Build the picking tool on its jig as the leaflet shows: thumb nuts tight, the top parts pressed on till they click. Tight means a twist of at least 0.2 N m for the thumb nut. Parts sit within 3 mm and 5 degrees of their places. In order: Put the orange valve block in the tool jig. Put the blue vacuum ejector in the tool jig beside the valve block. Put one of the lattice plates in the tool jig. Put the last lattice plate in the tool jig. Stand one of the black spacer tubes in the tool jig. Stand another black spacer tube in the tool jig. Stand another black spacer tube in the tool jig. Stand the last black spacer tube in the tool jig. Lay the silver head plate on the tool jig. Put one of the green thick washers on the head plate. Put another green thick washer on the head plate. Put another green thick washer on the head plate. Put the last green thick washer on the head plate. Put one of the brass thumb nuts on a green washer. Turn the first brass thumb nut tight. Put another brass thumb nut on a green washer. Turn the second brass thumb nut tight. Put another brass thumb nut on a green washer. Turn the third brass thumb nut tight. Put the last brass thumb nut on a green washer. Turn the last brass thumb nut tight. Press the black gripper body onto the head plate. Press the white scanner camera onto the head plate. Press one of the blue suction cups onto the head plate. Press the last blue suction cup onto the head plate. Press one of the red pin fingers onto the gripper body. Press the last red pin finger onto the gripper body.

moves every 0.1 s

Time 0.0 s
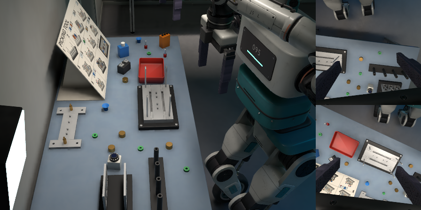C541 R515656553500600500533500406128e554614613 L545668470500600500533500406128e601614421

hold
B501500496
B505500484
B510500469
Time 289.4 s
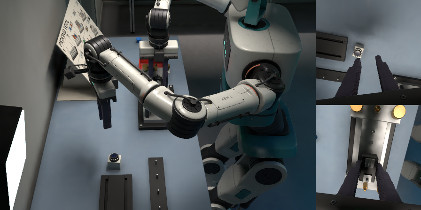C541 R506714520500600500600500506033e520646594 L466706462500600500461500592033e523657416

hold
R500500500500500500514
hold
hold
hold
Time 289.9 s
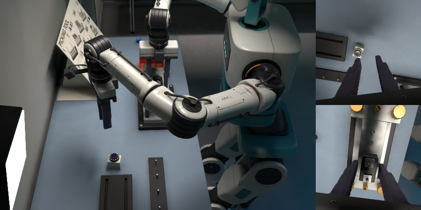C541 R506714520500600500600500506047e520646594 L466706462500600500461500592033e523657416

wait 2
R500499501 L500501500500501500528
R500487502 L502508497500505500500
R500471505 L505517493500511500500
R496472519 L507524489500516500500
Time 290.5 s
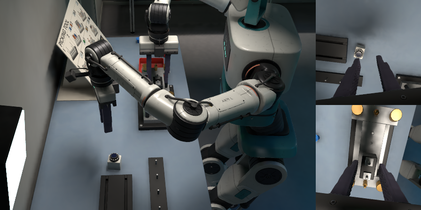C541 R506709520500600500600500506047e521643594 L466709461500600500466500594037e524659414

R491482537 L507528488500518500500
R488490547e511500539 L506530490500519500500
R488494549e513501539 L506529490500519500500
R488495548e514504537 L506525491500516500500
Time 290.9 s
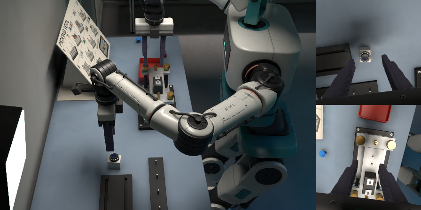C541 R501701540499600499600501506047e526643611 L470723455500600500498500600061e528665409

R488496548e515505534 L504521493500512500500
R488498548 L502513497500507500500
R488498548 L500504499500503500500
R488499548
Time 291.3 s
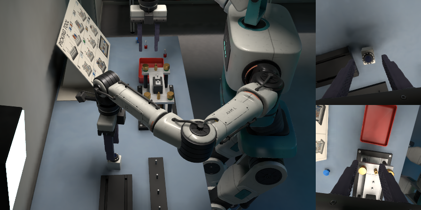C541 R496700561500600499600500506047e533646626 L471729453500600500510500599061e530668407

R488500549
R488501548e518506523
R488502548e517505520
R488505548e516508519
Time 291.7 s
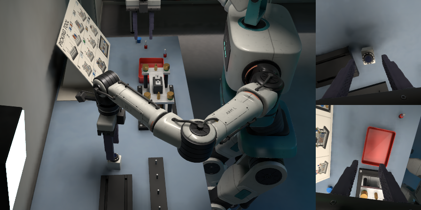C541 R490700583500600499600500506047e541650636 L471729453500600500510500599061e530668407

R488509547e515510517
R491512538e512509513
R494515526
R496511513
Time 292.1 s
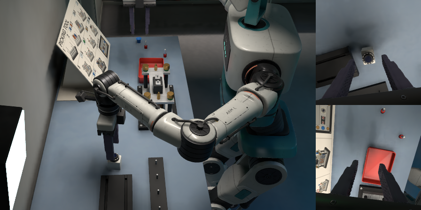C541 R486706599500600500600500506047e546654643 L471729453500600500510500599061e530668407

R498504504
hold
R500499499500500500500
hold
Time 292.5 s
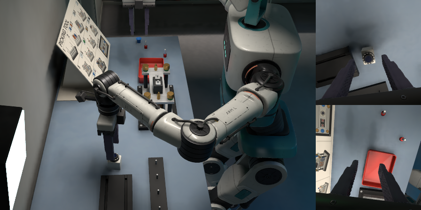C541 R486707601500600500600500506047e546655643 L471729453500600500510500599061e530668407

R500500500 L500501500
L501508500500499500500
L502517500
L502523500500499500500
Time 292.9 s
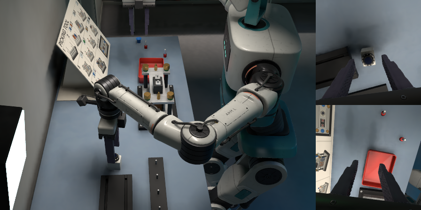C541 R486707601500600500600500506047e546655643 L471734453500600500509500600061e530669406

L501525500
L500523500
L500519500e500504499
L500511500
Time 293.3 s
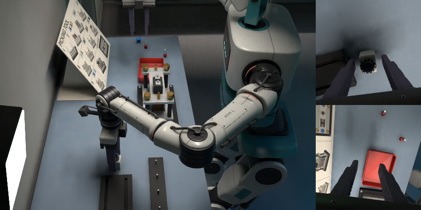C541 R486707601500600500600500506047e546655643 L471743453500600500509500600061e530672406

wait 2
L500499500500500500460
L500499500500500500460
L500500500500500500460
hold
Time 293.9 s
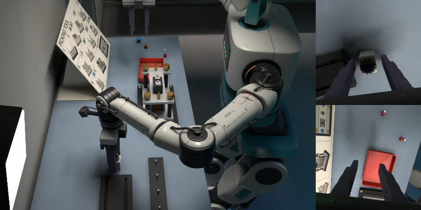C541 R486707601500600500600500506047e546655643 L471743453500600500509500600060e530672406

L500500500500500500460
L500500500500500500490
L500500500500500500490
L500500500500500500490
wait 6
L502485506500495500500
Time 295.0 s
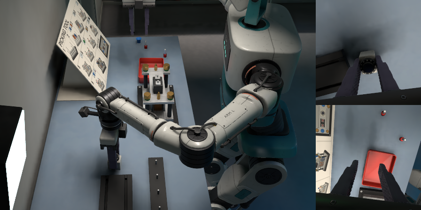C541 R486707601500600500600500506047e546655643 L472743453500600500507500600033e530672406

L506470514500489500500
L510464524500484500500
L513464532500481500500
L514465536500479500500e488481515
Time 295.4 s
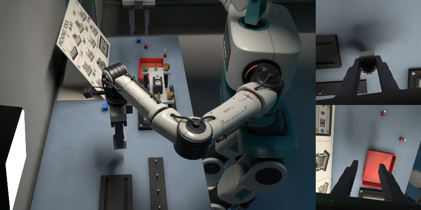C541 R486707601500600500600500506047e546655643 L476727465499600500482500598033e527668409

L515466537500478499500
L515467537500478499500
L515468537500478500500
L516469538501478500500
